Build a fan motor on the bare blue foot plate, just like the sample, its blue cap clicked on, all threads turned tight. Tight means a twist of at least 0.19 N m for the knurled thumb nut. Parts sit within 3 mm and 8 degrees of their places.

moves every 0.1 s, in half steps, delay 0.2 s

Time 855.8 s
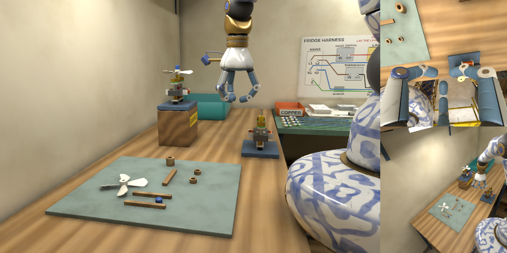C514 R529533442499600501580500559024t500480632i517510633m482510632e558427378

R390528425499520501500
R390528425499520501500
R391526426499522501500
R390528425499522501500
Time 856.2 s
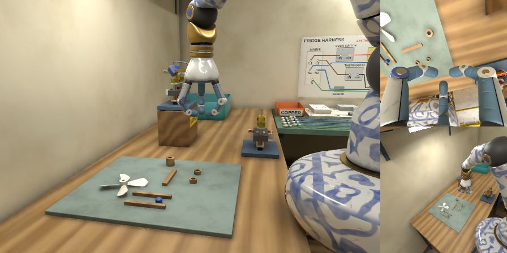C514 R505539425500600501589500546024t500480632i517510633m482510632e547432370

R390528425499520501500
R393532425499520501500
R402546432500516503500
R417562446500512503500
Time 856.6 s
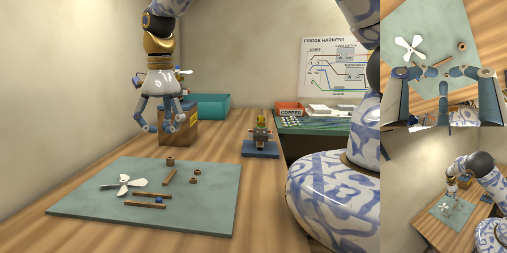C514 R481545409501600500595499531024t500480632i517510633m482510632e533441362

R445570464
R470568482
R486550494
R494530500
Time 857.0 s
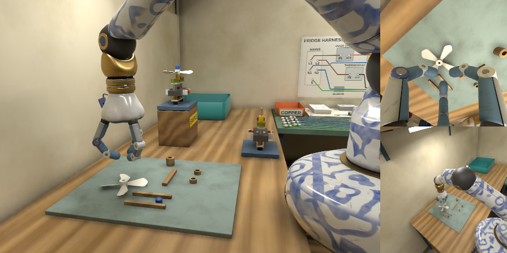C514 R463558397501600500598499521024t500480632i517510633m482510632e521454357

R501514501
hold
hold
hold
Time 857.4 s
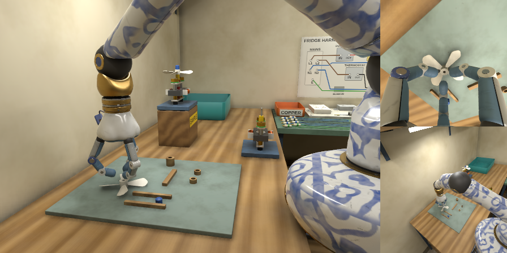C514 R461566396500600500598500522024t500480632i517510633m482510632e518458357

hold
R500510500
R501520499500502500500
R501520499
R501516499
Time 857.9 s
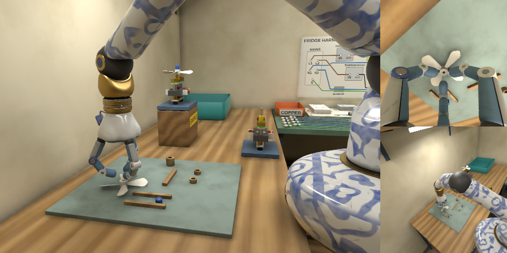C514 R462566396500600500598500522024t500480632i517510633m482510632e518458358

R500510500
hold
hold
hold
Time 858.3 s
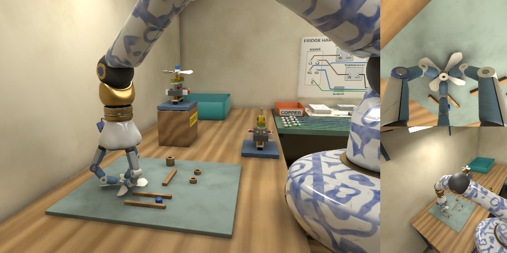C514 R462570396500600500598500521024t500480632i517510633m482510632e517460358

Rt500505500i496497500m504498500
hold
Rt500505500i496498500m504498500
Rt500504501i495498500m504498501
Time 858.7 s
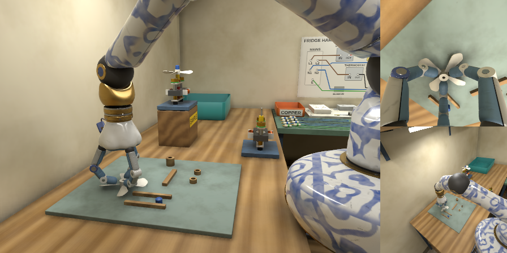C514 R462570396500600500598500521023t500481632i517510633m483510632e517460358

Ri495498500m504498500
Rt500499500i498499499m501499499
Rt500501497i496497496m504498496
Rt500504495i493496493m507496494
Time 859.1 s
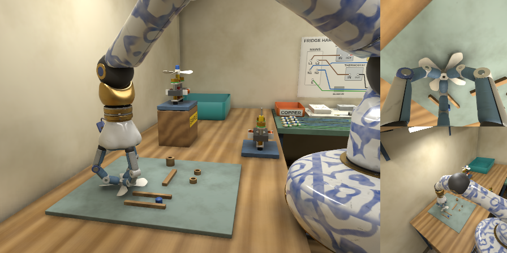C514 R462570396500600500598500521014t500486633i513507634m487508633e517460358

Rt500505496m508496495
hold
Rt500504498i493497496m507497496
hold
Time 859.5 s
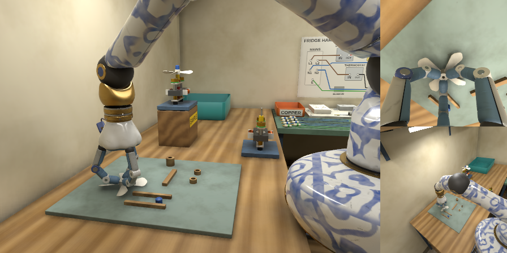C514 R462570396500600500598500521012t500486631i512506632m487507632e517460358

hold
R501482501
R504462502
R515434508
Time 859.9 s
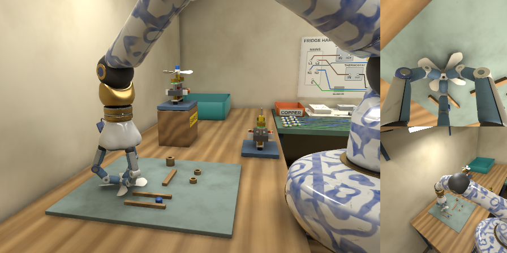C514 R462570396500600500598500521012t500486631i512507632m488507632e517460358

R529412520500502500500
R555414539499506499500
R580426557499510499500
R595444567500512497500
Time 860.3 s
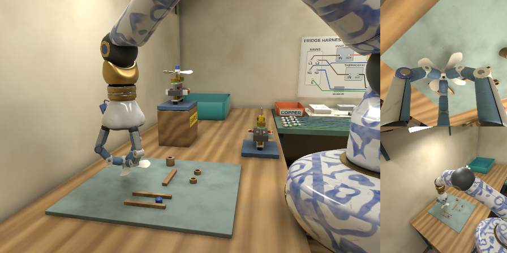C514 R465557398499600500598501520012t500486631i512507632m488507632e523452357

R603456571500514497500
R605460572500514497500
R605460572500514497500
R605462572500514497500
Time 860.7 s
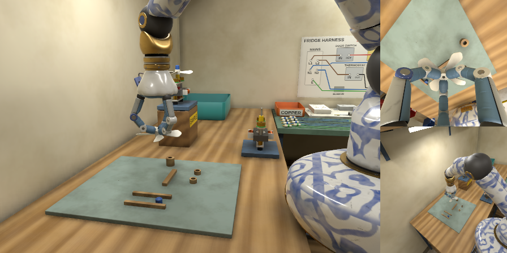C514 R484544411499600500599501512012t500486631i512507632m488507632e536439362

R605462572500514497500
R606462574501514499500
R606460574501514499500
R605460572500514497500
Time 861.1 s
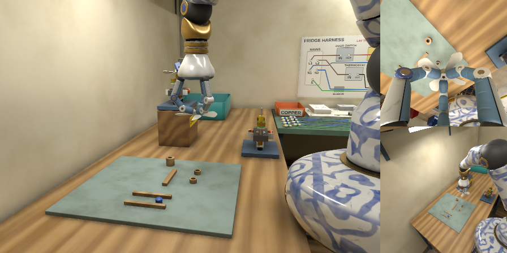C514 R507535426499600500600501501012t500486631i512507632m488507632e548431368

R605462572500514497500
R606462574500514497500
R605466572500512497500
R598482568501512499500
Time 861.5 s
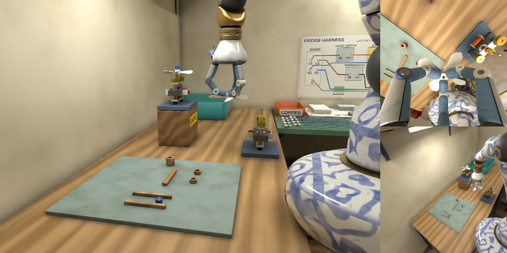C514 R530526442499600500600501491012t500486631i512507632m488507632e558427374

R588506560501510499500
R562532543
R533550524
R514544509
